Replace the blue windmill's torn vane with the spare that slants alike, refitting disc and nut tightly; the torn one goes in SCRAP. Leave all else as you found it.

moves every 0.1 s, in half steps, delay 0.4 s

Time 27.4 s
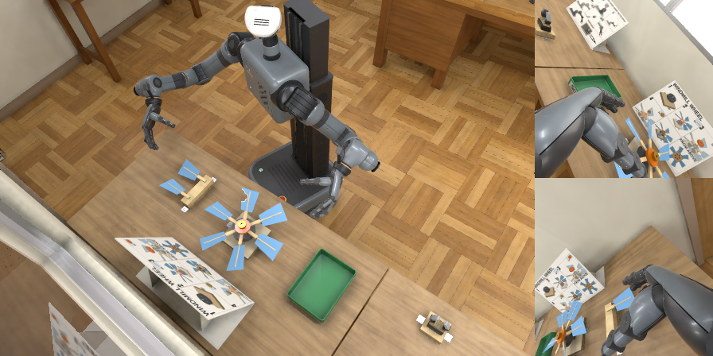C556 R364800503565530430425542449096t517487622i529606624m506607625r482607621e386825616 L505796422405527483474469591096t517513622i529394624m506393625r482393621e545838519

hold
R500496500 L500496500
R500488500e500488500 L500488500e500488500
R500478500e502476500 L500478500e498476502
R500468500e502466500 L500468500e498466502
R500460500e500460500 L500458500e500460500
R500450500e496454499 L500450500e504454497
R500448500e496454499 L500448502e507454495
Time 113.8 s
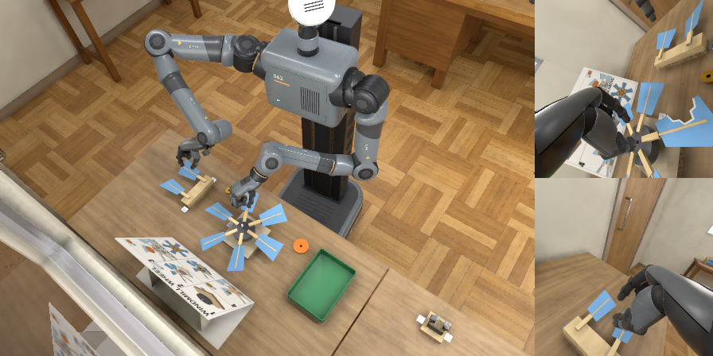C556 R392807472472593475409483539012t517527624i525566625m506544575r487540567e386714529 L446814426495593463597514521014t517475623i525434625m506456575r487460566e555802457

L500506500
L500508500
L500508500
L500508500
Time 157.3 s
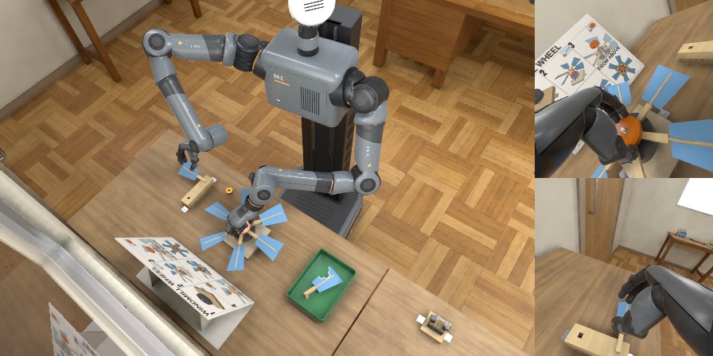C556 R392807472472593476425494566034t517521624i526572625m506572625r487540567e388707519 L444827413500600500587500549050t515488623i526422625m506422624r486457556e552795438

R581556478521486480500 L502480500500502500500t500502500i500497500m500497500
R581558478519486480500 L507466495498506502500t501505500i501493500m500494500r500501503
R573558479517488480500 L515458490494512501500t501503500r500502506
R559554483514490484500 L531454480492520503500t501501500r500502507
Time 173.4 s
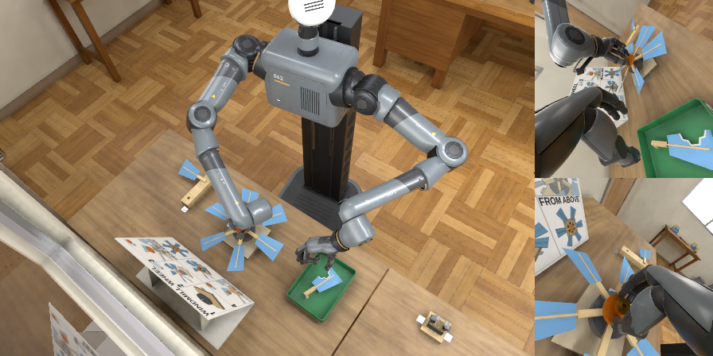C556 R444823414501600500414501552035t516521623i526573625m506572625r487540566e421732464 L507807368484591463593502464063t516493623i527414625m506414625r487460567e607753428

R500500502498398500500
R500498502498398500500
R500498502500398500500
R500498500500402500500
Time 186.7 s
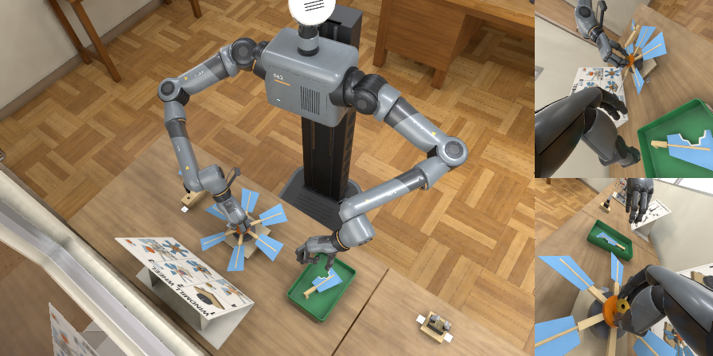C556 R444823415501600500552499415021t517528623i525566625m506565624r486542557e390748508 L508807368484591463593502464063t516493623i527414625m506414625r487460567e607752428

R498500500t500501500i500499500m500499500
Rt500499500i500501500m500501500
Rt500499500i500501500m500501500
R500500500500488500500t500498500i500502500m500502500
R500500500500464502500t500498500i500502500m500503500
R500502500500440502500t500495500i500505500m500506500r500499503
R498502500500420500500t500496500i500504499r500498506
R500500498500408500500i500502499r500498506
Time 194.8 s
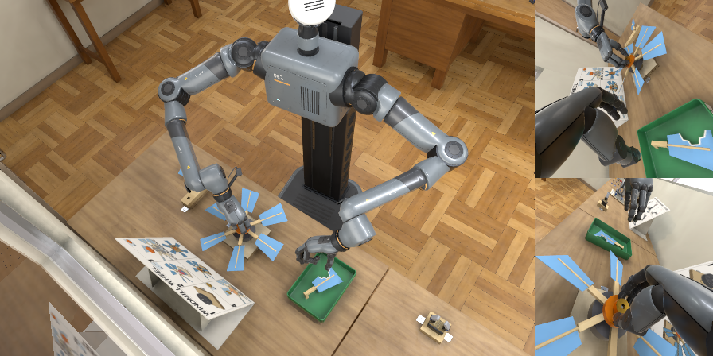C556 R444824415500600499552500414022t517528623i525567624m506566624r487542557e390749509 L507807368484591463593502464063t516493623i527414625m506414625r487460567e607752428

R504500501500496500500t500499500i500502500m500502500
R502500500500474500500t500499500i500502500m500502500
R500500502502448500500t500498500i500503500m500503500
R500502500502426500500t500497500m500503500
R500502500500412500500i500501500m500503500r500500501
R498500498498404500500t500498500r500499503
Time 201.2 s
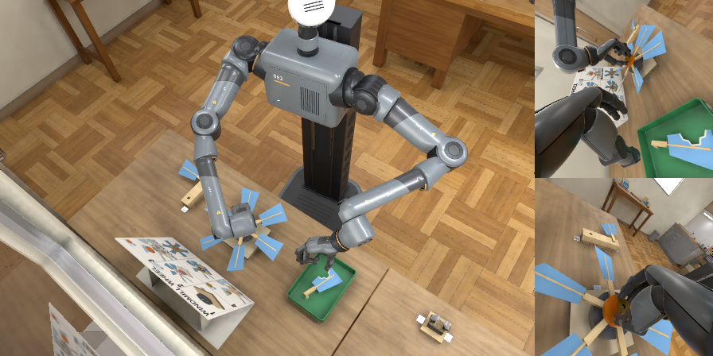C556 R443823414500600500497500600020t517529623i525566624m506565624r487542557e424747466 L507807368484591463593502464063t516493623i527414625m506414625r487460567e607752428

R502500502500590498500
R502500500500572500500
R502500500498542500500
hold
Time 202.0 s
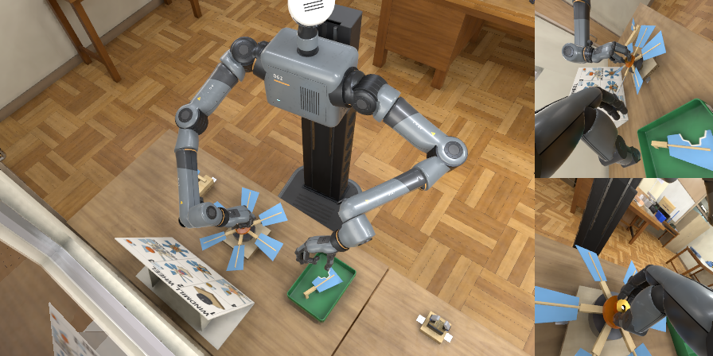C556 R443824415500600500590500544020t516528623i525565624m506565624r487542557e408756482 L507807368484591463593502464063t516493623i527414625m506414625r487460567e607753428

R504500501498528500500
R502500500498544500500
R502500500498554500500
R502500500500560500500
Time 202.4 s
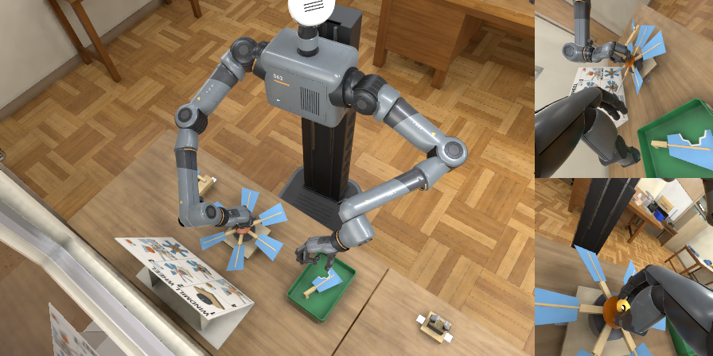C556 R443824415500600500591500542020t516528623i525565624m506565624r487542557e407756482 L507807368484591463593502464063t516493623i527414625m506414625r487460567e607753428

R502500500500562500500
R502500500498562500500
R502500500498562500500
R502500500500562498500t507532487i499487496r500501499
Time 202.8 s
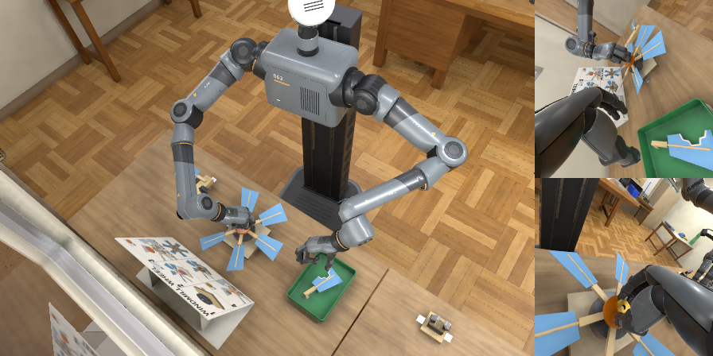C556 R444824415500600500600500508020t516528623i525565624m506565624r487542557e402757490 L507807368484591463593502464063t516493623i527414625m506414625r487460567e607753428

R500500498500562498500
R500500498498564500500
R502498500498564500500
R500498498500554498500
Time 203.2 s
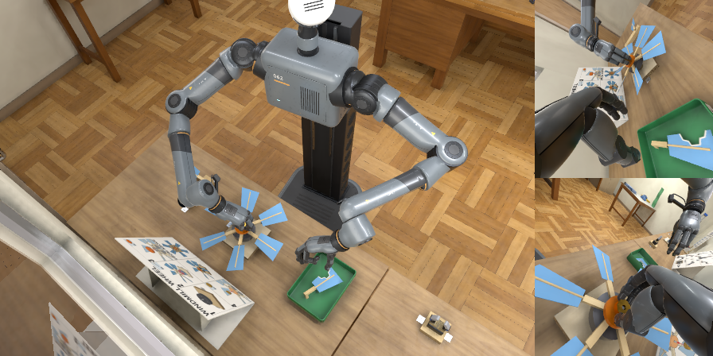C556 R444824415500600500592500461020t514528623i525564624m506565624r487542557e396757501 L507807368484591463593502464063t516493623i527414625m506414625r487460567e607753428

R500498498500544498500t511532487i499488496
R500498498500528500500
R498498498500512500500
Rt513532487m500482492
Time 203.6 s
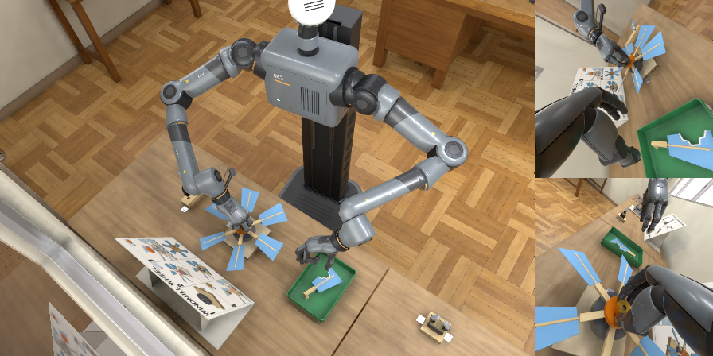C556 R444824415500600500562500422020t512529623i525564624m506566625r486543556e391751508 L507807368484591463593502464063t516493623i527414625m506414625r487460567e607753428

hold
Rt512528490i499490497m500484494
Rt505512497i500496499m500493498
Rt499500500i500501500m500501500
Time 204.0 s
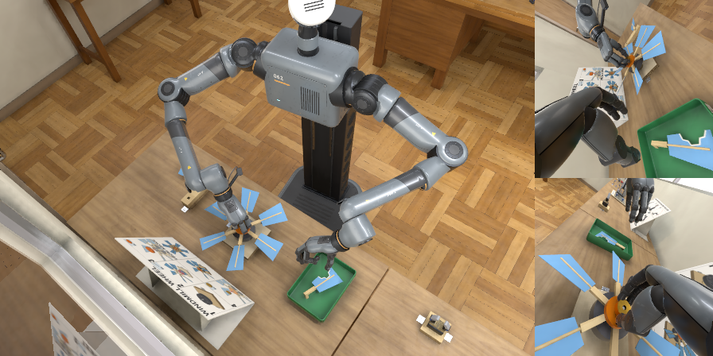C556 R444824415500600499552500415020t512529623i525564624m506566625r486543556e390749509 L507807368484591463593502464063t516493623i527414625m506414625r487460567e607753428

Rt499499500
Rt500499500i500502500m500501500
R500494500t501499500i500502500m500502500
R500486502t501496500i500504500m500504500r500500501
R495474507500504502500t503489499i501511500m500509499r500499505
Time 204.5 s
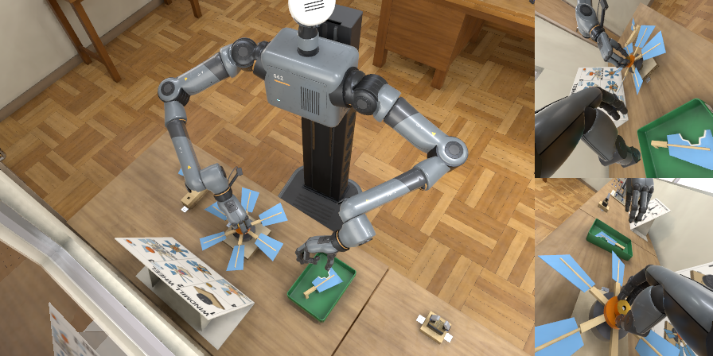C556 R444824415500600499552499415024t511526623i525566624m506568625r486543556e390749509 L508807368484591463593502464063t516493623i527414625m506414625r487460567e607752428

R488466515498508502500t504486500i501515501m500513500
R483468522498510504500t503484500i502518500m500516499r500499505e490488533
R483476526498510504500t502484501i502517500m500517500r500499505e497530552
R478482529496510503500t501487500i501513500m500513500r500499505e511572568
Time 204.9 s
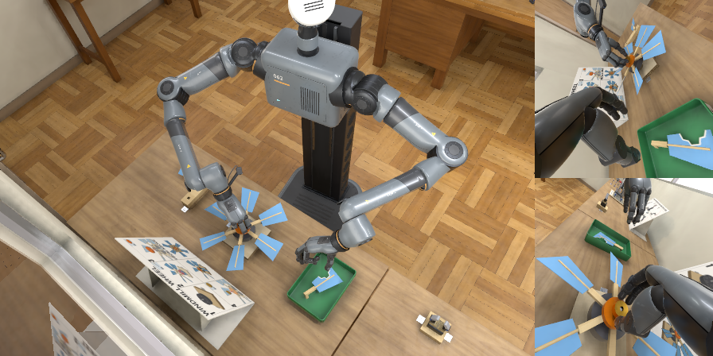C556 R444820416499600499550500414035t513521623i526572624m506572625r486543558e389747510 L507807368484591463593502464063t516493623i527414625m506414625r487460567e607753428

R467484538495514505500i501506500m500507500r500499504e522584583
R451486554493520507500i500501500e531580603
R439488567491524509500e538566616
R432490576491526509500e543546620
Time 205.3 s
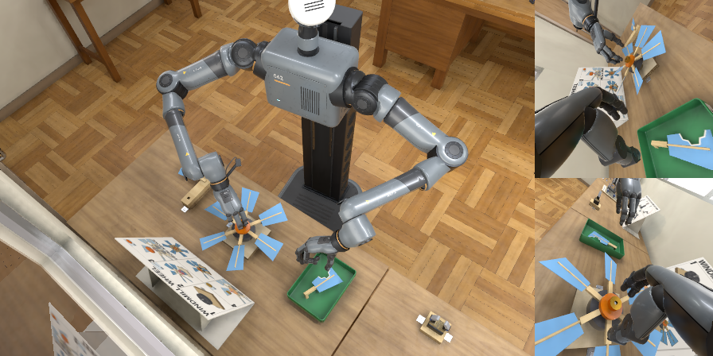C556 R440814421497600496544498410076t516501624i528594625m506593625r487541565e389753521 L507807368484591463593502464063t516493623i527414625m506414625r487460567e607753428

R432490578491528509500e545524619
R434490578489528509500e554516614
R436490576487526508500e569520610
R434490576487526508500e586528600
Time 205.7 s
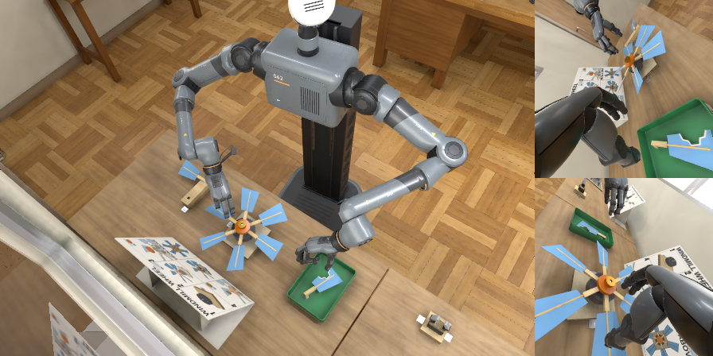C556 R427811434491599491528493404080t516498623i528595625m506595625r487540567e397767545 L507807368484591463593502464063t516493623i527414625m506414625r487460567e607752428

R434490576487526508500e604534588
R432492576487526506500e616538573
R434492574487526506500e618538553
R443494563487522506500e607532534
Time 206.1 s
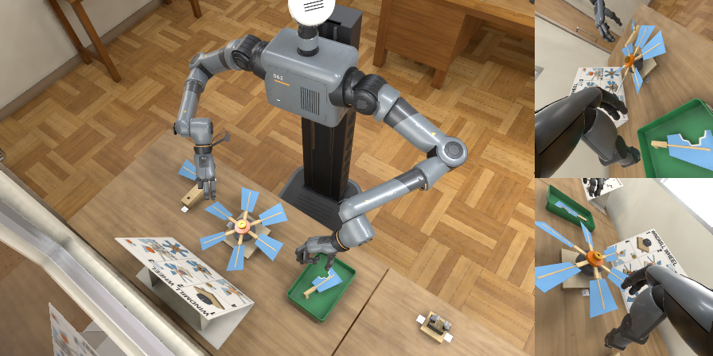C556 R411809451482597484508485401080t516498623i528595625m506595625r487540567e412771570 L507807368484591463593502464063t516493623i527414625m506414625r487460567e607753428

R455494551489518505500e578516522
R467496536494512503500
R479498522496508501500
R491500509
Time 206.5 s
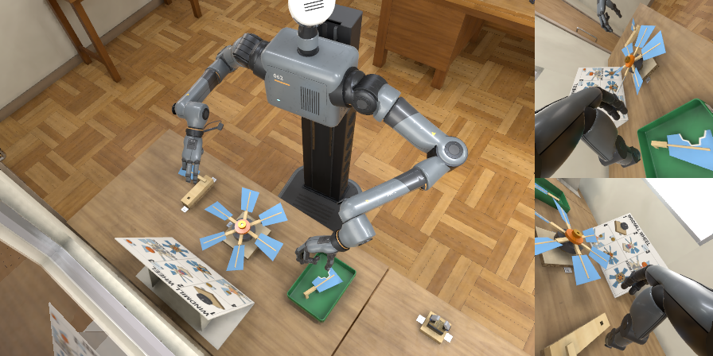C556 R397807467475594478490475404080t516498623i528595625m506595625r487540567e436779583 L507807368484591463593502464063t516493623i527414625m506414625r487460567e607753428

R498500502
hold
hold
hold
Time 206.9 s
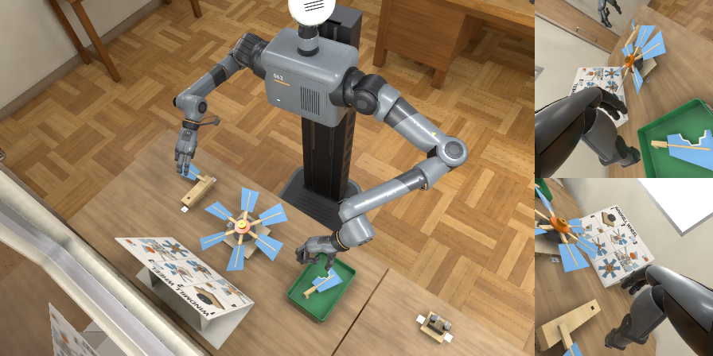C556 R392806473472593476484471406080t516498623i528595625m506595625r487540567e443778586 L507807368484591463593502464063t516493623i527414625m506414625r487460567e607752428

hold
hold
hold
hold
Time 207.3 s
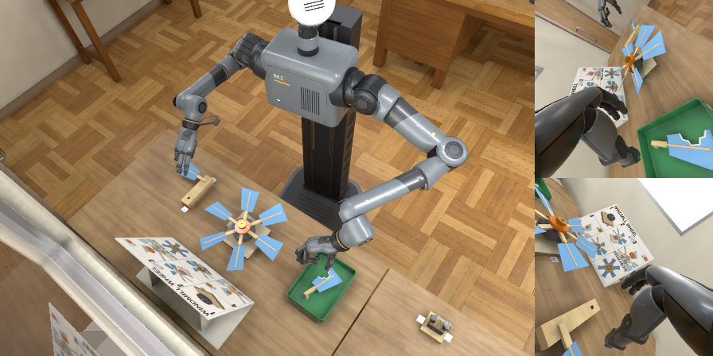C556 R392806472472593477484471406080t516498623i528595625m506595625r487540567e443778586 L507807368484591463593502464063t516493623i527414625m506414625r487460567e607752428

hold
hold
hold
hold
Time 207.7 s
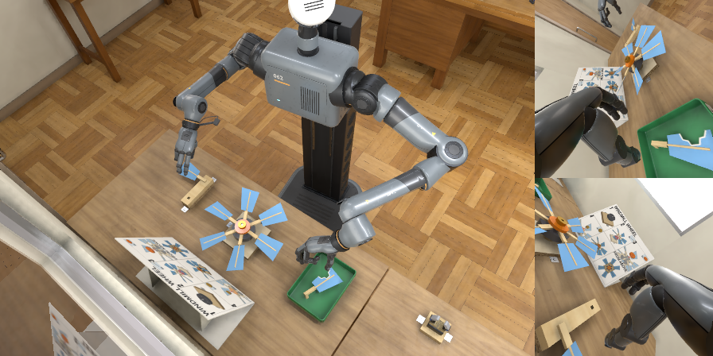C556 R392806472472593476484471405080t516498623i528595625m506595625r487540567e443779586 L507807368484591463593502464063t516493623i527414625m506414625r487460567e607752428

done
